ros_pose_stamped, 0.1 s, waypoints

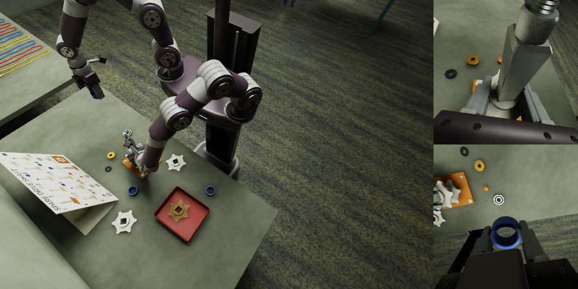R 325 -395 315, 0 1 -100, -3 -100 -1, 47. L 390 -167 125, -19 -79 -58, -97 23 0, 47. Base. Camera 585 408 1001, -45 -27 -85, -57 82 4
right_pose: {position: {x: 0.3254, y: -0.3952, z: 0.3146}, orientation: {x: -1.000, y: 0.014, z: -0.002, w: 0.003}}
right_gripper: {position: 0.0466}
left_pose: {position: {x: 0.3900, y: -0.1672, z: 0.1248}, orientation: {x: 0.550, y: -0.698, z: 0.284, w: 0.361}}
left_gripper: {position: 0.0469}
base: {forward: 0.0000, left: 0.0000, turn_left: 0.000}

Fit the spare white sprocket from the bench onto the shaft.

right_pose: {position: {x: 0.3255, y: -0.3954, z: 0.3144}, orientation: {x: -1.000, y: 0.010, z: 0.002, w: 0.002}}
right_gripper: {position: 0.0367}
left_pose: {position: {x: 0.3904, y: -0.1670, z: 0.1170}, orientation: {x: 0.551, y: -0.693, z: 0.290, w: 0.363}}
left_gripper: {position: 0.0369}
base: {forward: 0.0003, left: -0.0002, turn_left: 0.000}
